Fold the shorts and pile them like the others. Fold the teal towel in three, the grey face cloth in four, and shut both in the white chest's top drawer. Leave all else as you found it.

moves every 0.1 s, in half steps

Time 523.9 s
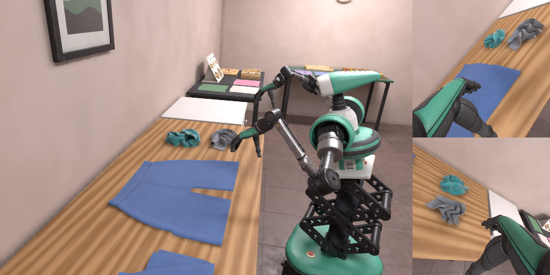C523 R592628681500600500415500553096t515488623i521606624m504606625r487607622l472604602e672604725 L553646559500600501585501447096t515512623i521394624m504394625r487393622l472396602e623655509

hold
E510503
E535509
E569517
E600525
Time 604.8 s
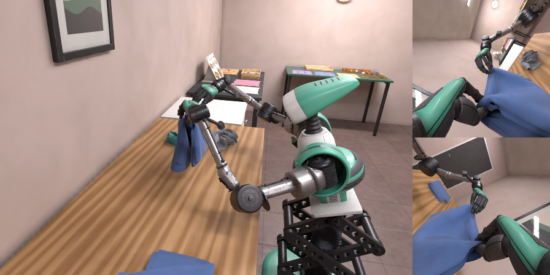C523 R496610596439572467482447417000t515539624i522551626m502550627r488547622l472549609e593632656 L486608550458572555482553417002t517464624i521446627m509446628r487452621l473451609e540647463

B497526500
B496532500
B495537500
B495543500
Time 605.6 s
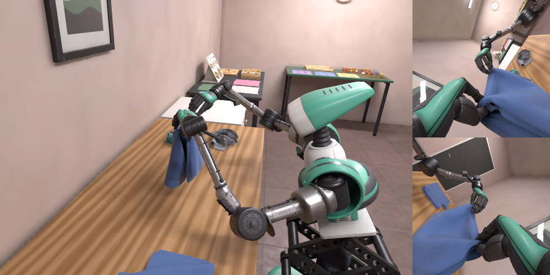C523 R493609563439572467482447417000t515539624i522551626m502550627r488547622l472549609e590632623 L483608516458572556482553417002t517464624i521446627m509446628r487452621l473451609e537646430

B492564500
B491567500
R502498498 B491569500
B491570500
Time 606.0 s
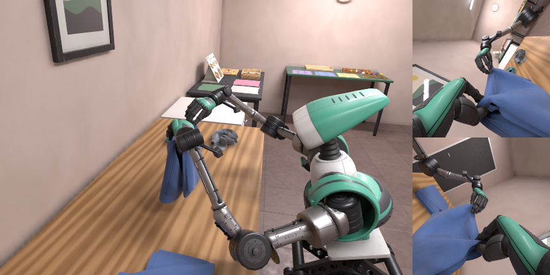C523 R491609536439572468482447417000t515539624i522551626m502550627r488547622l472549609e588632597 L481608490458572556482553417002t517464624i521446627m509446628r487452621l473451609e535647404

B491571500
B491572499
B491573499
B491573500
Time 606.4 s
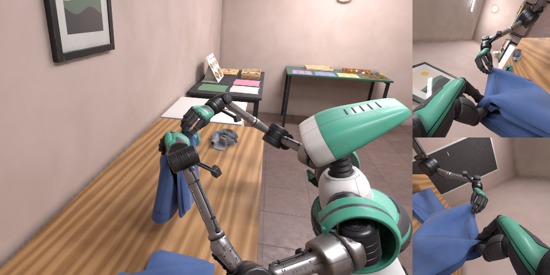C523 R489609507439572468481447417000t515539624i522551626m502550627r488547622l472549609e585632568 L478608461458572556482553417002t517464624i521446627m509446628r487452621l473451609e532647375

B491572500
B491570500
B491568500
B491566500
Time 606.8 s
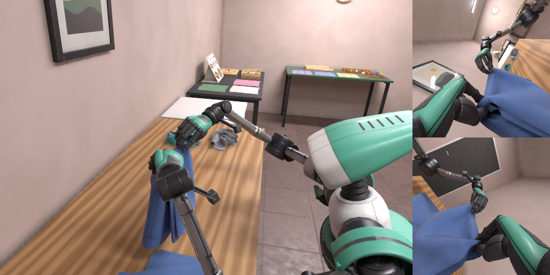C523 R486609482439572468481447417000t515539624i522551626m502550627r488547622l472549609e583632539 L476608435458572556482554418002t517464624i521446627m509446628r487452621l473451609e529647346

B492563500
B493560499
B493556500
B494552500
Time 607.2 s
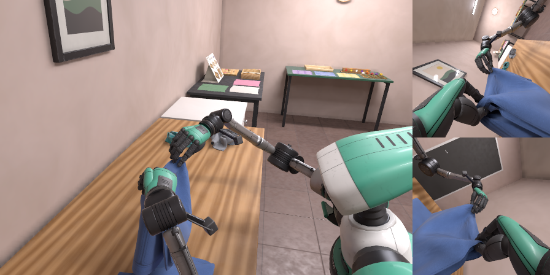C523 R484609454439572468481447417000t515539624i522551626m502550627r488547622l472549609e581632514 L474608407458572556482554418002t517464624i521446627m509446628r487452621l473451609e527647322

B494547500
B495542499
B495536500
B496531500
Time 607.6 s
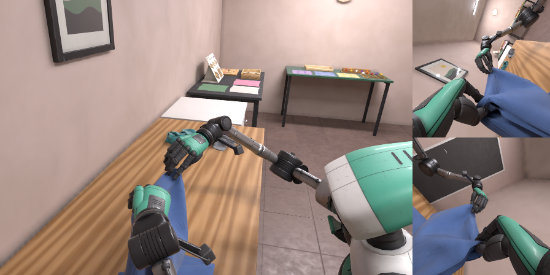C523 R483609438439572468481447417000t515539624i522551626m502550627r488547622l472549609e579632497 L472608391458572556482554418002t517464624i521446627m509446628r487452621l473451609e526647304

B497525500
B498519500
B498513500
B499507500
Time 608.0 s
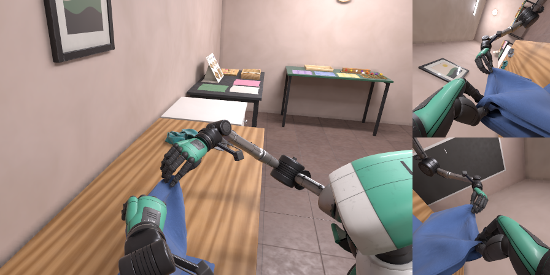C523 R481609428439572468481447417000t515539624i522551626m502550627r488547622l472549609e578632488 L471608381458572556482554418002t517464624i521446627m509446628r487452621l473451609e525647296

hold
hold
hold
hold
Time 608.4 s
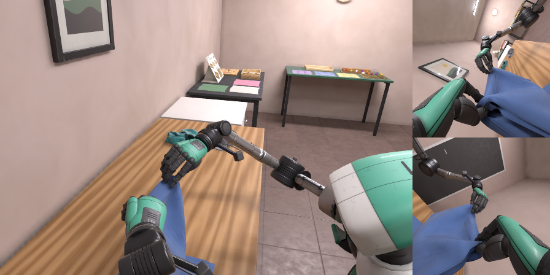C523 R482610428439572468481447417000t515539624i522551626m502550627r488547622l472549609e578632488 L471608381458572556482553417002t517464624i521446627m509446628r487452621l473451609e525647295

hold
hold
hold
hold
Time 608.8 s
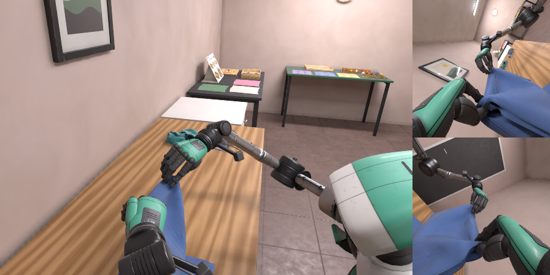C523 R482609427439572468481447417000t515539624i522551626m502550627r488547622l472549609e578632488 L471608381458572556482553418002t517464624i521446627m509446628r487452621l473451609e525647295

hold
R489496498503496503500 L489496498499504504500
R477494499506490507500 L479496496496510509500
R471494498508486508500 L471496496496512511500
